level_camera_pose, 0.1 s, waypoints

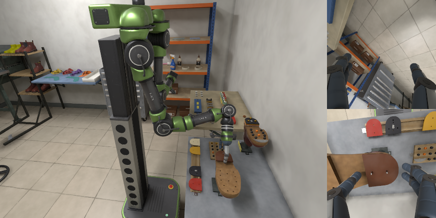R 309 688 726, 0 100 0, 16 0 99, 91, tips 0 -55 145, 12 53 146, -12 53 146. L 21 698 1534, 6 88 48, -79 33 -52, 126, tips 0 75 145, 12 -74 147, -12 -74 147. Base. Camera 1703, -2 48 88, 100 3 0
R577672432500600500516500599091t500500500i500500500m500500500 L505674634506588548421533448126t500500500i500500500m500500500 B500500500

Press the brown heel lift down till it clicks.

R577669434500600500516500599092t500499500 L505675634
